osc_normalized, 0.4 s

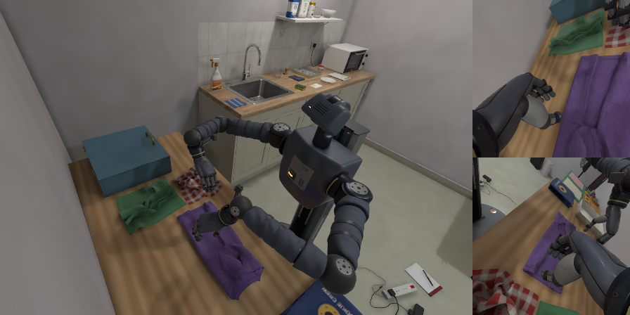R 467 -189 953, 0 0 -100, -21 98 0, 33, tips 15 23 124, 21 71 125, 4 71 125, -12 72 122, -27 74 109. L 565 43 942, 0 0 -100, -80 60 0, 33, tips 15 -23 124, 21 -71 126, 4 -71 126, -13 -72 122, -27 -74 109. Base. Camera 759 485 1690, -42 -66 -62, -88 47 9

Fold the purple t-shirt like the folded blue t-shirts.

[-0.009, 0.027, -0.029, 0.035, 0.000, 0.000, 0.25, 0.000, 0.000, 0.000, 0.000, 0.000, 0.000, 0.000, 0.000, 0.000, 0.000, 0.000, 0.000, 0.000, 0.000, 0.000, 0.093, -0.302, -0.020, 0.025, 0.012, -0.235, 0.24, 0.000, 0.000, 0.000, 0.000, 0.000, 0.000, 0.000, 0.000, 0.000, 0.000, 0.000, 0.000, 0.000, 0.000, 0.000, 0.000, 0.000, 0.000]
